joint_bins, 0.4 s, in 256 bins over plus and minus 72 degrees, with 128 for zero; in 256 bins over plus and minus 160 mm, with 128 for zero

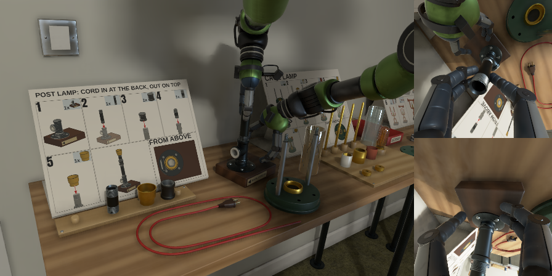R joints 7 15 51 68 -38 117, 605 -164 62, 13 42 -90, -93 -26 -25, 60, tips 0 -39 145, 12 38 146, -12 38 147. L joints -32 46 33 0 -108 0, 585 -99 199, 16 -11 -98, -83 53 -19, 17, tips 0 18 144, 12 -16 146, -12 -16 146. Torso joints 842. Base. Camera -103 413 451, 81 -46 -36, -48 -88 5

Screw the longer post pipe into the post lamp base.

128 128 128 128 128 128 138 128 128 128 128 128 128 128 128 128 125 118 146 95 146 44 4 128 129 128 128 127 129 128 127 128 128 128 128 128
